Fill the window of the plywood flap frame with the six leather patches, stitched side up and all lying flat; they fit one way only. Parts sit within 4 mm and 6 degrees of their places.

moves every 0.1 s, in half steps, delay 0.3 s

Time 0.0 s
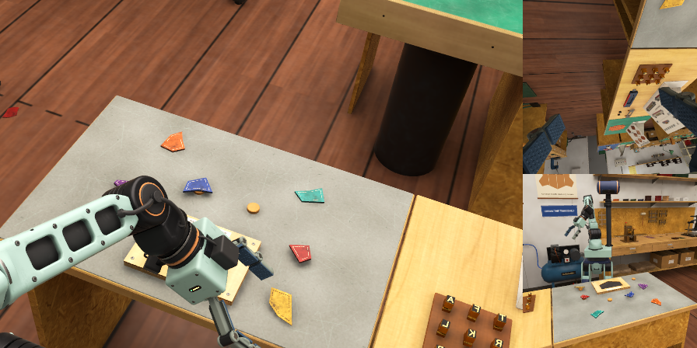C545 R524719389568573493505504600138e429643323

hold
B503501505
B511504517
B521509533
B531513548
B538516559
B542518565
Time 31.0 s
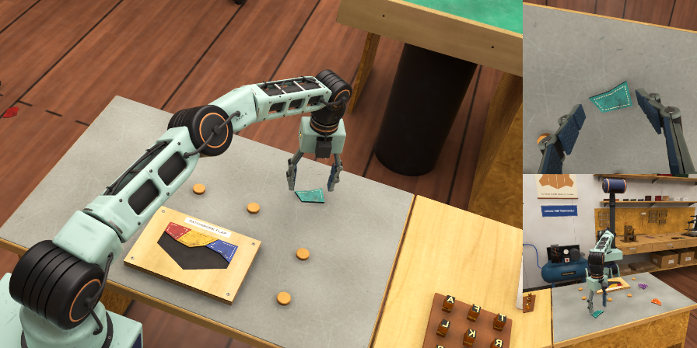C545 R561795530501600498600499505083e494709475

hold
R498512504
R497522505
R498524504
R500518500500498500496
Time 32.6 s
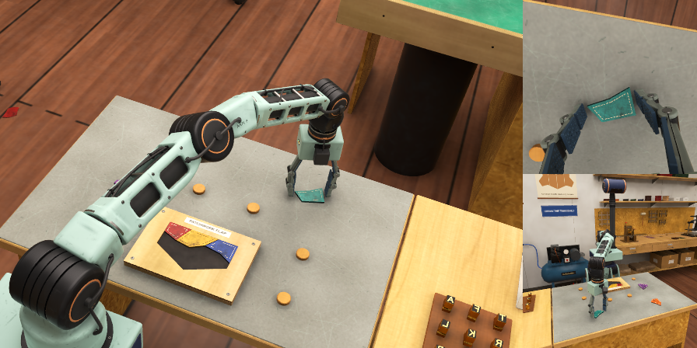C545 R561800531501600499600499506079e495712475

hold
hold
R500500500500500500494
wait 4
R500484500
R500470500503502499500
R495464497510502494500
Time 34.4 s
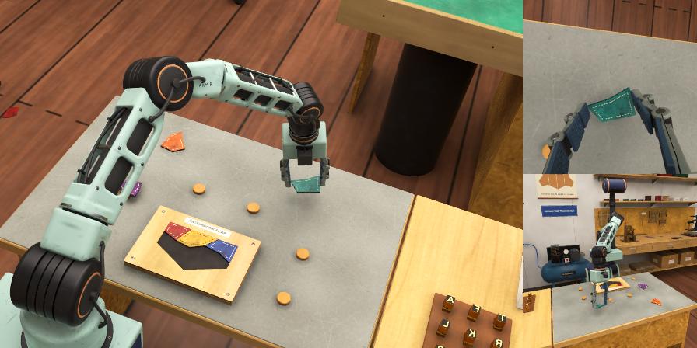C545 R555789528519596521598481497068e474681475

R396494431508528517500
R394504434496528527500
R392510434486530533500
R392516434477532535500e396508528
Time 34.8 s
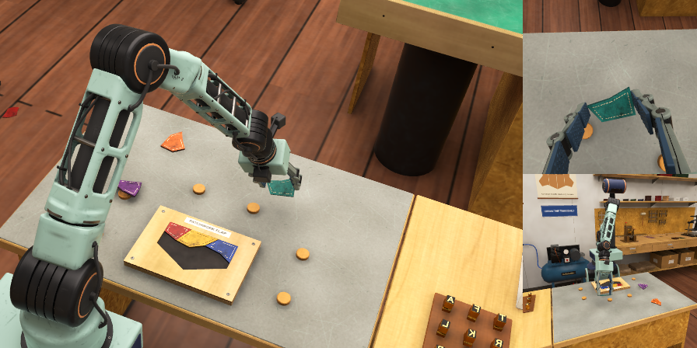C545 R537783517531587538594478474068e467656456

R393518432470532535500e403518532
R393518432468532531500e415522526
R392520429467536529500
R402522436471532519500
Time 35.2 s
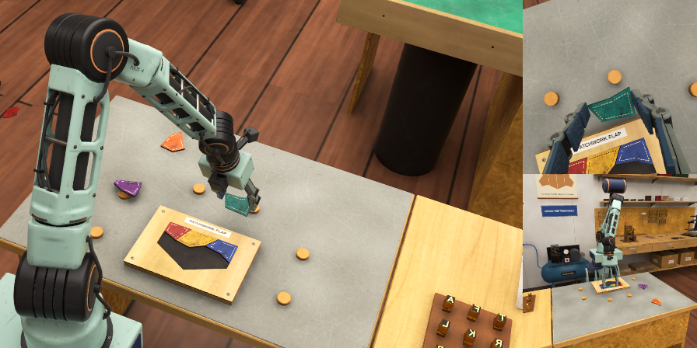C545 R513784503518595526589495455068e450652454

R418522444479526512500
R447524462489518506500
R475526482495510502500
R494524495
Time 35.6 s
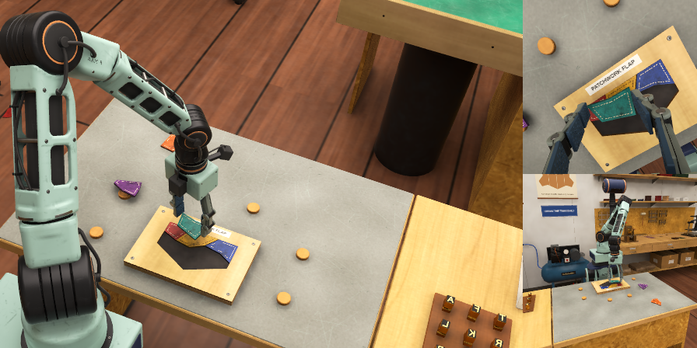C545 R490788489503600503576500435068e434655457

R501514498
hold
R500500500
hold
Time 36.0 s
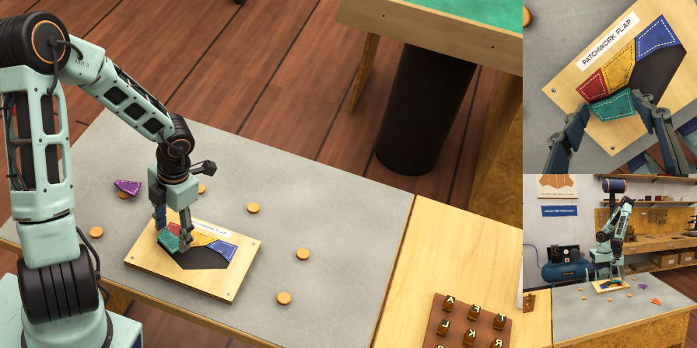C545 R482793484501600498570498428068e431656458

hold
R502502501
R503504499
R503504499500498500500
R501504498
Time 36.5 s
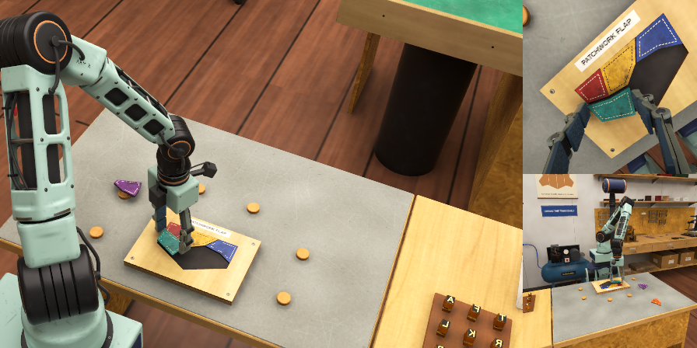C545 R483794484501600498570498428068e431657459

R500506500
hold
R499504502
hold
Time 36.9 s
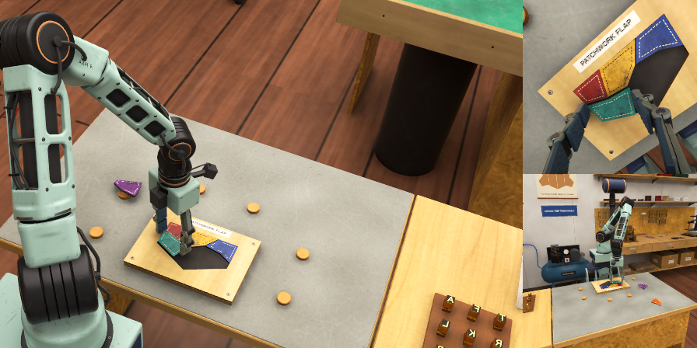C545 R483795484501600498570498429068e432657459

hold
R499500502500502500500
hold
hold
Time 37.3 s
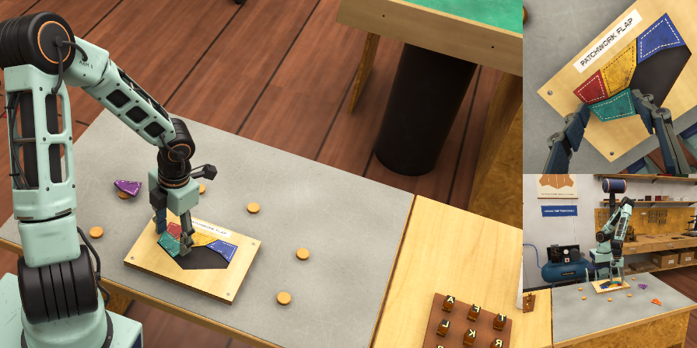C545 R483796484501600498570498429068e432658460

hold
R500500500500500500510
hold
hold
hold
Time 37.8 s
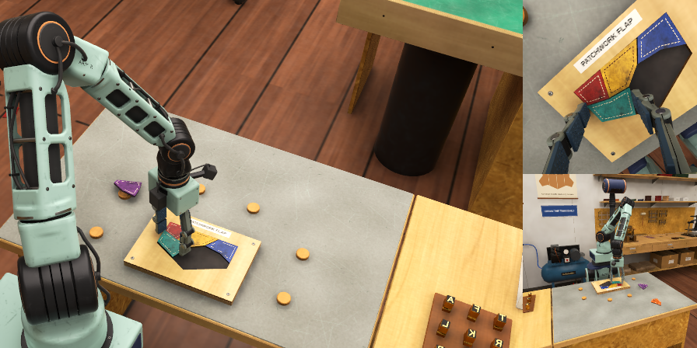C545 R483796484501600498570498428068e432658460

hold
hold
R498482499e489494490
R496460505500496500500e482484476
R483448527506486501500e481474460
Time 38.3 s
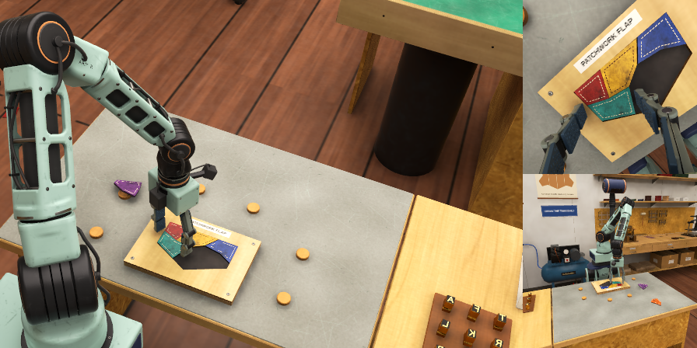C545 R483796484501600498570498428079e432658460

R467444555514476498500e483466448
R448448582530464492500
R435458600545456490500
R428470601539452492500
